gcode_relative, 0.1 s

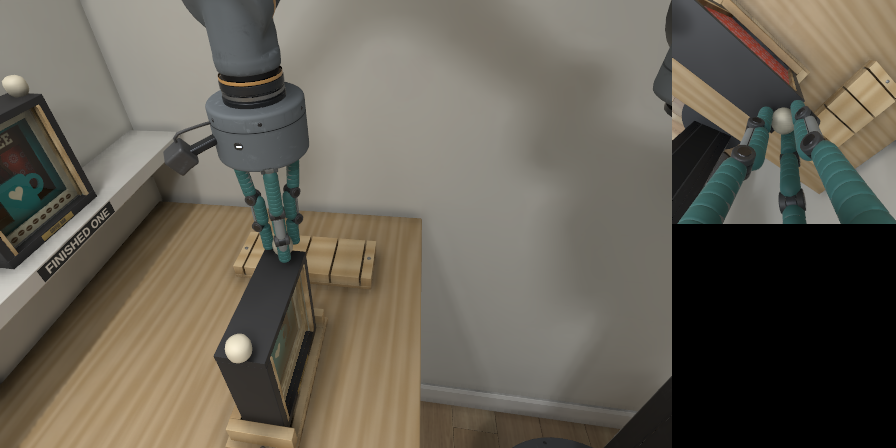R 579 -200 202, 0 0 -100, 95 -33 0, 24. Base. Camera 510 190 547, -1 -77 -64, -100 6 -5

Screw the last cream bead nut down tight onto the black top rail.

G91 G1 X0.0 Y0.0 Z0.0 A-0.1 B0.0 C-12.0 S15.6
